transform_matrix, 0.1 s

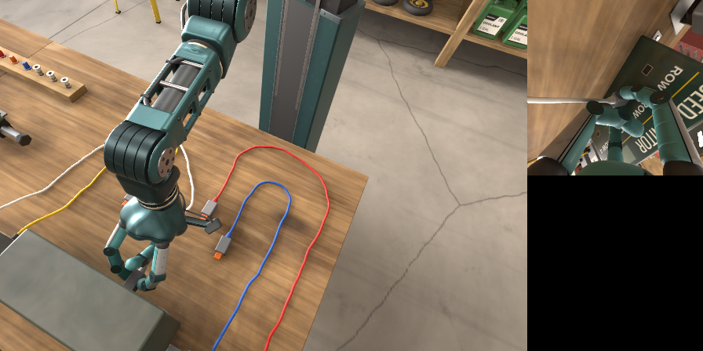R 601 212 924, 64 17 -75, 73 19 66, 26, tips 0 29 106, 15 9 149, -15 9 149. Base. Camera 581 431 1455, -43 -32 -84, -67 74 6
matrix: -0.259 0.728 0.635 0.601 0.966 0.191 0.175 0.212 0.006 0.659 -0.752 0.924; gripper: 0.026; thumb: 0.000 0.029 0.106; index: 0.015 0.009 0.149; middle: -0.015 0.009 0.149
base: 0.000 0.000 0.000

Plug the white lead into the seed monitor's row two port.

matrix: -0.258 0.728 0.635 0.600 0.966 0.191 0.174 0.211 0.006 0.658 -0.753 0.925; gripper: 0.011; index: -0.010 -0.005 0.132; middle: 0.010 -0.005 0.132
